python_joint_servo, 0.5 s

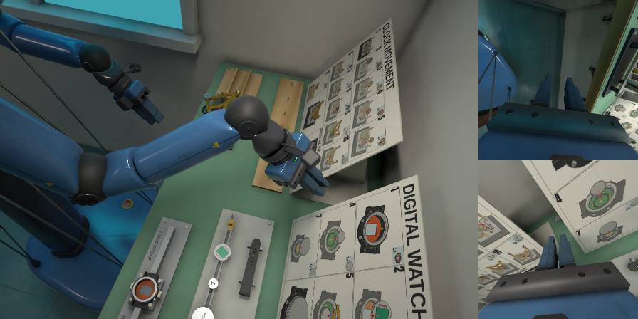R joints -7 21 99 -17 -76 -136, 687 -208 990, 69 -21 -69, -53 -80 -29, 10. L joints -20 -43 131 0 -50 -95, 297 137 829, 58 -21 -79, 71 -35 61, 27. Torso joints 680. Base. Camera 478 -520 1520, 8 58 -81, 100 -6 5
right.servo_j([-0.119, 0.358, 1.733, -0.305, -1.334, -2.366])
right.gripper.move(0.010)
left.servo_j([-0.349, -0.756, 2.285, -0.002, -0.868, -1.661])
left.gripper.move(0.027)
torso.move(0.680)
base.move(0.000, 0.000, 0.000)

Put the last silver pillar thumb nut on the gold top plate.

right.servo_j([-0.103, 0.450, 1.459, -0.336, -1.144, -2.707])
left.servo_j([-0.351, -0.757, 2.286, -0.003, -0.867, -1.660])
